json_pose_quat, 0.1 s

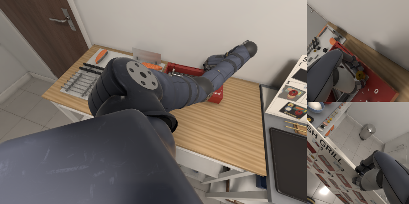R 417 -375 334, -16 14 -98, 73 -65 -21, 0, tips 14 39 125, 20 54 125, 4 50 127, -13 47 122, -27 50 109. L 567 536 84, 0 1 -100, 54 -84 -1, 20, tips 15 -27 125, 24 -61 126, 7 -63 126, -10 -40 66, -21 -39 59. Base. Head 73 56. Camera 72 68 645, 17 53 -83, 95 -30 0
{"right": {"position": [0.417, -0.375, 0.334], "rotation": [0.094, -0.908, -0.406, 0.044], "gripper": 0.000, "thumb": [0.014, 0.039, 0.125], "index": [0.020, 0.054, 0.125], "middle": [0.004, 0.050, 0.127], "ring": [-0.013, 0.047, 0.122], "little": [-0.027, 0.050, 0.109]}, "left": {"position": [0.567, 0.536, 0.084], "rotation": [0.004, -0.959, -0.284, -0.002], "gripper": 0.020, "thumb": [0.015, -0.027, 0.125], "index": [0.024, -0.061, 0.126], "middle": [0.007, -0.063, 0.126], "ring": [-0.010, -0.040, 0.066], "little": [-0.021, -0.039, 0.059]}, "base": [0.000, 0.000, 0.000], "head": [1.265, 0.978]}

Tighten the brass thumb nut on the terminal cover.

{"right": {"position": [0.417, -0.375, 0.335], "thumb": [0.013, 0.054, 0.119], "index": [0.020, 0.046, 0.122], "middle": [0.004, 0.044, 0.123], "ring": [-0.012, 0.045, 0.121], "little": [-0.027, 0.049, 0.109]}, "left": {"position": [0.567, 0.535, 0.084], "rotation": [0.001, -0.966, -0.260, 0.000], "gripper": 0.003, "thumb": [0.016, -0.042, 0.121], "index": [0.023, -0.058, 0.124], "middle": [0.006, -0.060, 0.123], "ring": [-0.010, -0.040, 0.063], "little": [-0.021, -0.039, 0.057]}}
